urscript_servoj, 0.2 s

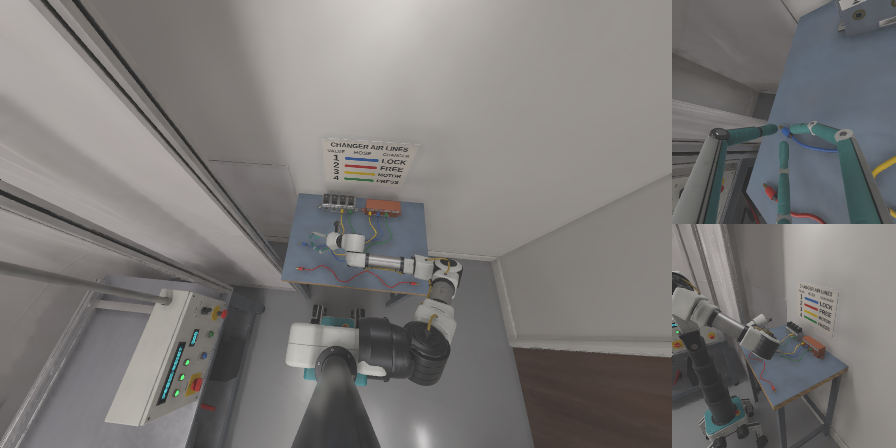R joints 51 33 -94 114 28 -35 -153, 472 163 79, 26 72 -65, -21 -61 -76, 22, tips 0 -18 200, 15 9 199, -15 9 199. Torso joints 505. Base. Camera 38 -1 1150, 44 5 -89, 9 -100 0
servoj([0.8832, 0.5798, -1.6400, 1.9964, 0.4941, -0.6088, -2.6747])
rq_move(223)
set_thumb([0.000, -0.018, 0.200])
set_index([0.015, 0.009, 0.199])
set_middle([-0.015, 0.009, 0.199])
set_torso([0.505])
set_base([0.000, 0.000, 0.0000])

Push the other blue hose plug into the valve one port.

servoj([0.9855, 0.5172, -1.7940, 1.9015, 0.5598, -0.4905, -2.7053])
set_index([0.015, 0.008, 0.199])
set_base([0.000, 0.000, -0.0001])
